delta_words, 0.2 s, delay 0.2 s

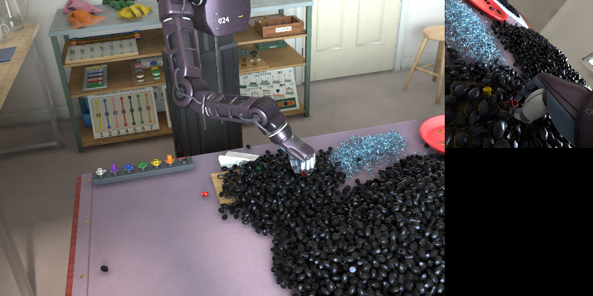R 171 701 1087, 4 100 3, 88 -2 -47, 7, tips 12 25 104, 13 53 106, 5 37 63, -8 34 56, -18 33 50. Base. Camera 733, -3 49 87, 100 7 0

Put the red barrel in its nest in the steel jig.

R right 1 down 4 away 2 tipaway 0 open 1t503499500i499500500m499500499r500500500l499500499 B500500500
